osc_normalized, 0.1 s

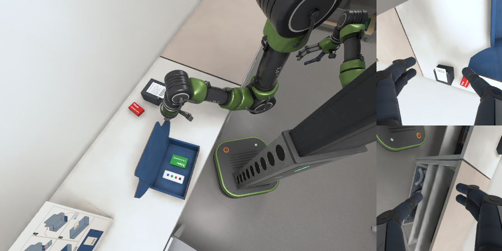R 361 -223 173, 13 58 -81, 12 80 59, 60, tips 0 -39 145, 12 38 147, -12 38 147. L 135 480 270, 50 -18 -85, -53 71 -46, 84, tips 0 51 146, 12 -50 147, -12 -50 147. Base. Camera -255 476 903, 42 -3 -91, -16 -99 -4

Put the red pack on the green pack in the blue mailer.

[0.000, 0.000, 0.000, 0.000, 0.000, 0.000, 0.03, 0.000, 0.000, 0.000, 0.000, 0.000, 0.000, 0.000, 0.000, 0.000, 0.091, 0.098, -0.066, 0.019, 0.051, -0.007, -0.34, 0.000, 0.000, 0.000, 0.000, 0.000, 0.000, 0.000, 0.000, 0.000, 0.000, 0.000, 0.000]
